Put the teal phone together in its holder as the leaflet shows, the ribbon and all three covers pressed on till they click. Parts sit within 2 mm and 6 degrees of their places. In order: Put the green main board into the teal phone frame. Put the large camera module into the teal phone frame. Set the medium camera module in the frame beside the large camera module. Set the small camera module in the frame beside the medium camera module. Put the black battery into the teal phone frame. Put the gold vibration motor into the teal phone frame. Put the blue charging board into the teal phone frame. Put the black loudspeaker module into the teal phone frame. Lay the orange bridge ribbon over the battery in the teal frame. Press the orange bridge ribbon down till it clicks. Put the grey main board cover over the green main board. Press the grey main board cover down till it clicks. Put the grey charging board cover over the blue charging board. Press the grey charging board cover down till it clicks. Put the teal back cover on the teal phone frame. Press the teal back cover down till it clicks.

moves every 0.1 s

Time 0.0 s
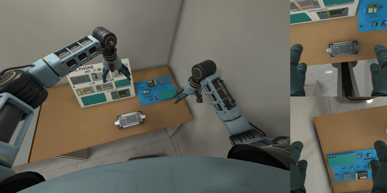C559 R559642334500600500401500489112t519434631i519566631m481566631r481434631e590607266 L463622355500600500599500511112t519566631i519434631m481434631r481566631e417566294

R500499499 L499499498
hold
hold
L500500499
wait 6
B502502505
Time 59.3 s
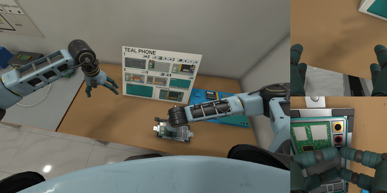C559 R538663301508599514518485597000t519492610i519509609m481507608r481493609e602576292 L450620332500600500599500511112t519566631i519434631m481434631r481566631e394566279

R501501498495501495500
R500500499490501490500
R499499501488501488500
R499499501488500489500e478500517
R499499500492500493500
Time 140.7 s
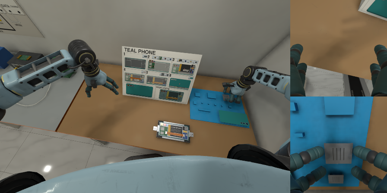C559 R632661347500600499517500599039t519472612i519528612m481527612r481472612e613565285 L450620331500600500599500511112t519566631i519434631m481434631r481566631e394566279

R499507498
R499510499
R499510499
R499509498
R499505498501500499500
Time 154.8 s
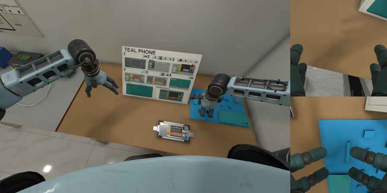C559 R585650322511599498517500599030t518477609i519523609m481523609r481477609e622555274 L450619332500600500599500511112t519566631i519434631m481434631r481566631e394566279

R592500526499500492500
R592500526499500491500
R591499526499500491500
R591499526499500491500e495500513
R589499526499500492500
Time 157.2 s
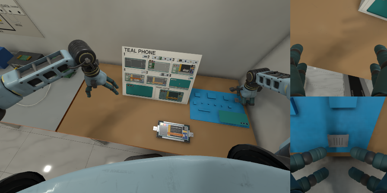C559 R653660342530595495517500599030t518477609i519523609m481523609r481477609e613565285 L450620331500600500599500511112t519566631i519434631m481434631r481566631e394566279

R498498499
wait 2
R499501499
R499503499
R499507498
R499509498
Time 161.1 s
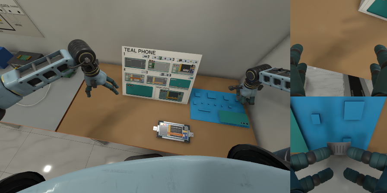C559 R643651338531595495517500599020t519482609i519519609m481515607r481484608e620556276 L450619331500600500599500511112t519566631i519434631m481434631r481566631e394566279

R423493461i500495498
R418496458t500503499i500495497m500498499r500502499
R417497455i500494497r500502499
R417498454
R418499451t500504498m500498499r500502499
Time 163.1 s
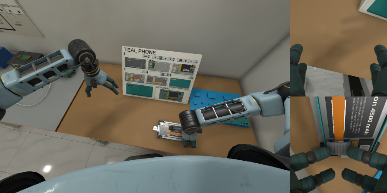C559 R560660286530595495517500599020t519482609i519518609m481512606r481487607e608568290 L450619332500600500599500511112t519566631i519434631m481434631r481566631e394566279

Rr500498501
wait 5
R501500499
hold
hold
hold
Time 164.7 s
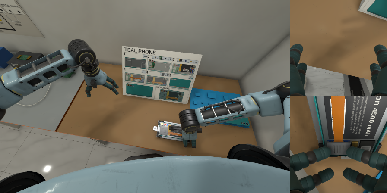C559 R560662286531595493517502599020t519482610i519518609m481515608r481485608e608568290 L450619332500600500599500511112t519566631i519434631m481434631r481566631e394566279

R500501499
hold
Rt500502499i500497499
Rt500501500i500499500
Rt500499500i500501500m500501500r500499500
Rt500496500i500504500m500504500r500496500
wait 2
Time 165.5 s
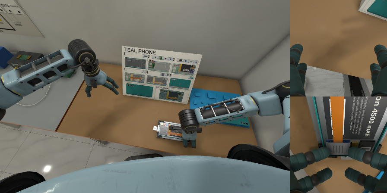C559 R560662287531595493517502599024t519480609i519521609m481518608r481482608e608568291 L450619332500600500599500511112t519566631i519434631m481434631r481566631e394566279

Rt500497501
Rt500497501i500502501
Rt500497501i500502501
R500498499t500497501i500502501
R500496499501500501500i500502501
R500496499501500505500t500497502
R500498499502500510500t500498501i500499500
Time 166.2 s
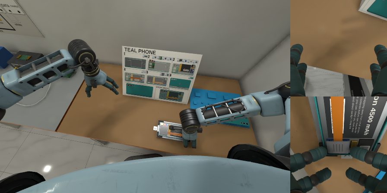C559 R560661287529596493517502599031t519476610i519523610m481518608r481481608e609568290 L450619331500600500599500511112t519566631i519434631m481434631r481566631e394566279

R501501499503500514500t500501500m500502501r500498501
R501502499503500516500t500502499
R501501499503500512500m500502501e519495475
Ri500499499
R500500499m500501500
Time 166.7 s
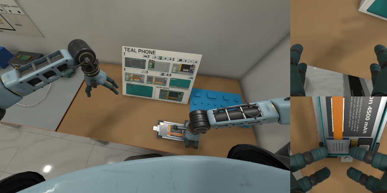C559 R560661287513599496516501599028t518478610i519522609m481520609r481479609e616565281 L450619332500600500599500511112t519566631i519434631m481434631r481566631e394566279

Rt500506499i500495499m500495500r500505500
R500500499500500501500i500495500m500495500
Rt500505500i500495500
Rt500504500i500495500m500496500r500504500
Rt500501499i500498499m500498499r500502499
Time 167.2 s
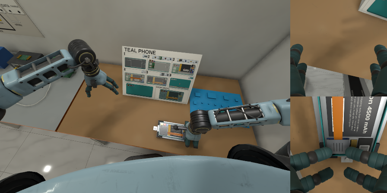C559 R560662287512599496516502599015t519485609i519516609m481515609r481485609e617565280 L450619332500600500599500511112t519566631i519434631m481434631r481566631e394566279

Rt500503498i500496498m500495498r500505498
Rt500501500i500499500m500499500r500501500
R500502499t500502500i500497499m500497499r500503499
R500504499t500499501i500501501m500501501r500499501
R500507499t500500501i500500501r500499501
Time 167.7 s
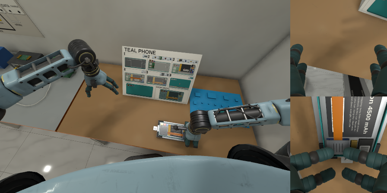C559 R560662287512599496516502599011t518486608i519514608m481513608r481487608e616565280 L450619332500600500599500511112t519566631i519434631m481434631r481566631e394566279

R500509499
R499510499
R500512499
R500512499i500501502
Rt500499503i500501504
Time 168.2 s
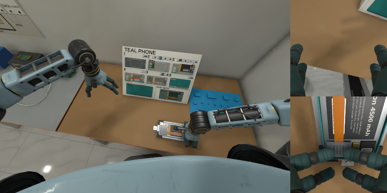C559 R560664287511599497516501599010t518487606i519513606m481513609r481486609e616566281 L450620332500600500599500511112t519566631i519434631m481434631r481566631e394566280

Rt500498503i500502504
Rt500499502i500500502m500497498r500503498
R501506500t500500501i500498501m500495497r500505497
R501503500
R501499500
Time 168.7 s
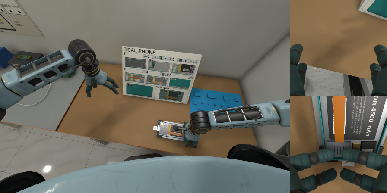C559 R560664287510599497516502599008t518488606i519512605m481509606r481490606e617566281 L450620332500600500599500511112t519566631i519434631m481434631r481566631e395566280

R500495500t500501502m500499500
R500493500m500501501r500500501
R500490500t500500501i500500501r500499501
R500485502t500497501i500503502m500504502r500496502
R501481505t500492501i500508502m500509502r500491502
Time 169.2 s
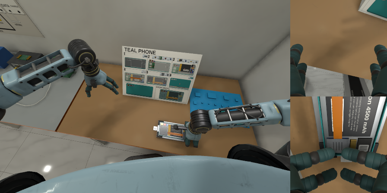C559 R560660287512599496516502599009t518487608i519512607m481511607r481489607e617565280 L450619332500600500599500511112t519566631i519434631m481434631r481566631e394566279

R503478515t500490501i500511502m500513502r500488502
R504477524r500489502
R506481531i500506501r500493501
R505486534
R504491529
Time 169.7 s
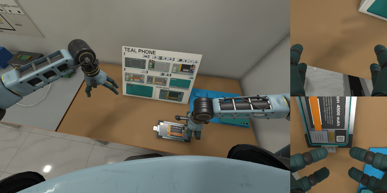C559 R562653297512599496516502599028t518478609i519522609m481523609r481477609e618561278 L450619332500600500599500511112t519566631i519434631m481434631r481566631e394566279

R503495522
hold
R501499506
hold
hold
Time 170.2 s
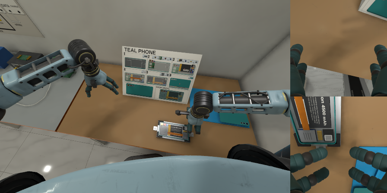C559 R563652302512599496516502599029t518478609i519523609m481523609r481477609e618560279 L450619332500600500599500511112t519566631i519434631m481434631r481566631e394566279

R500500499
hold
Rt500499500
Rt500494507i500505507m500505507r500495507
Rt500482518i500519518m500518518r500481518
Rt500468521i500534521m500534521r500466521
Rt500465515i500534516m500534516r500466516
Rt501476507i500529507m500529507r500472507
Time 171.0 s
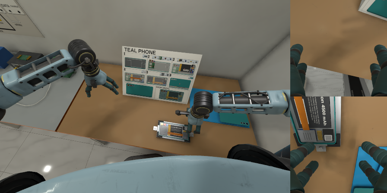C559 R563652301512599496516502599086t518448630i519550630m481550630r481450630e618561279 L450619332500600500599500511112t519566631i519434631m481434631r481566631e394566279

Rt501486501r500484501
Ri500508500
hold
Rt500505500i500494500m500493500r500506500
R500499499t500512500i500488500m500488500r500512500
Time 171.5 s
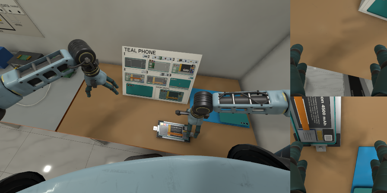C559 R563652301512599496516502599112t519435631i519565631m481565631r481435631e618561279 L450619332500600500599500511112t519566631i519434631m481434631r481566631e394566279

R501498501i500488500m500488500r500512500
R506495510t500511500i500489500m500489500r500511500
R514493523500500501500t500501500i500497500m500497500r500503500e502491499
R529492542t500505501i500491501m500491501r500509501
R543493558501500503500t500500499i500499500m500499500r500501500
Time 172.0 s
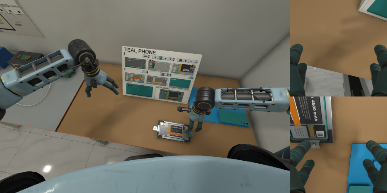C559 R566651307512599496516502599089t519447632i519552632m481552632r481448631e619558279 L450619332500600500599500511112t519566631i519434631m481434631r481566631e394566279

R557494563501500503500t500505500i500494501m500494501r500506501
R566496559502500504500t500501499i500500499m500500499r500500499
R574497545502500504500t500502500i500497500m500496500r500504500
R578498530502500504500t500499500i500502499m500502499r500498499
R582498510502500504500t499500500i500501500r500498500
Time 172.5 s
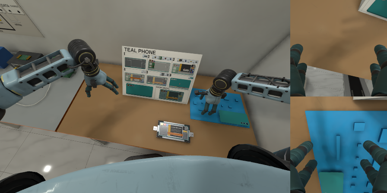C559 R587650326507600497516502599081t519451631i519548632m481547632r481453632e622556273 L450619331500600500599500511112t519566631i519434631m481434631r481566631e394566279

R585500492502500503500t500499500
R586504474502501503500t500501500i500501500m500501500r500499500
R583508461502501503500
R571512458
R555515461501500502500
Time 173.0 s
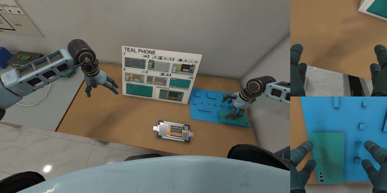C559 R622652320501600499517501599082t519451631i519549632m481550631r481451631e627553258 L450619332500600500599500511112t519566631i519434631m481434631r481566631e394566279

R535516473
R519515484
R507511493
R501507497
hold
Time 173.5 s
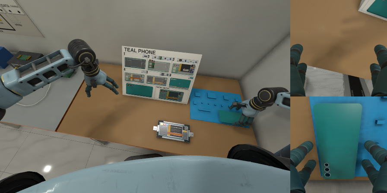C559 R631657313500600499517501599082t519451631i519550632m481550631r481451631e627553255 L450619332500600500599500511112t519566631i519434631m481434631r481566631e394566279

R499501498
hold
hold
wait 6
R499501499501500499500
R499503499
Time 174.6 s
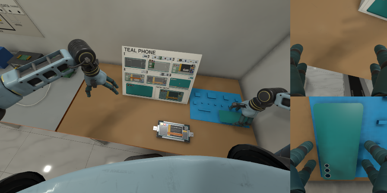C559 R631658313500600499517501599082t519451631i519550632m481550631r481451631e627553255 L450619332500600500599500511112t519566631i519434631m481434631r481566631e394566279

R499507499
R499509499
R499510499
R499508499
R499505499
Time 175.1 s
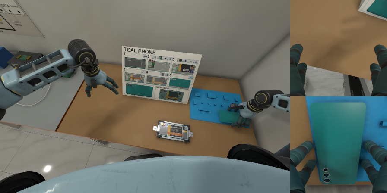C559 R631661313501600500517500599082t519451631i519550632m481550631r481451631e627554257 L450619332500600500599500511112t519566631i519434631m481434631r481566631e394566279

hold
hold
hold
Rt500510500i500490500m500489500r500510500
Rt500503500i500496500m500495500r500504500
Rt500503500m500497500
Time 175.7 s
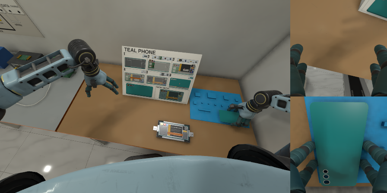C559 R631662313501600500517500599074t519456631i519546631m481545631r481455631e627554257 L450619332500600500599500511112t519566631i519434631m481434631r481566631e394566279

Rt500501500m500499500
Rt500505500i500494500m500493500r500507500
Rt500509500i500488500m500488500r500512500
Rt500510499i500485499m500485499r500515499
hold
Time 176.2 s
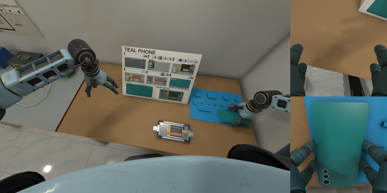C559 R631662313501600500517500599071t519457631i519545631m481544631r481456631e627554257 L450619332500600500599500511112t519566631i519434631m481434631r481566631e394566279

R499498499
R499496499t500508500i500486500
R499493499
R499490499
R499488499
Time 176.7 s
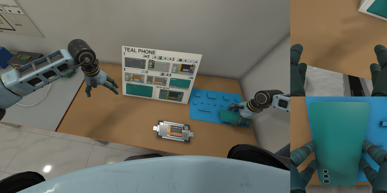C559 R631660313501600500517500599071t519457631i519544631m481544631r481456631e627554256 L450619332500600500599500511112t519566631i519434631m481434631r481566631e394566279

R499487499
R499488499
hold
hold
hold
